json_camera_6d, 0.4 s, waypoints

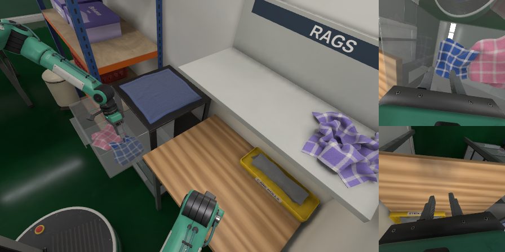R 56 267 651, 15 34 93, -83 -47 31, 32. L -331 39 937, 16 84 52, -64 -31 70, 37. Base. Camera 1575, 9 -65 -76
{"right": {"position": [0.056, 0.267, 0.651], "rotation": [-0.544, 0.814, -0.207, -0.825, -0.473, 0.309], "gripper": 0.032}, "left": {"position": [-0.331, 0.039, 0.937], "rotation": [-0.748, 0.449, -0.488, -0.643, -0.311, 0.700], "gripper": 0.037}, "base": [0.000, 0.000, 0.000]}

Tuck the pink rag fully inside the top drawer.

{"right": {"position": [0.056, 0.267, 0.651], "rotation": [-0.544, 0.814, -0.206, -0.825, -0.474, 0.308], "gripper": 0.032}, "left": {"position": [-0.343, 0.019, 0.945], "rotation": [-0.565, 0.570, -0.596, -0.804, -0.218, 0.554], "gripper": 0.037}, "base": [0.000, 0.000, 0.000]}
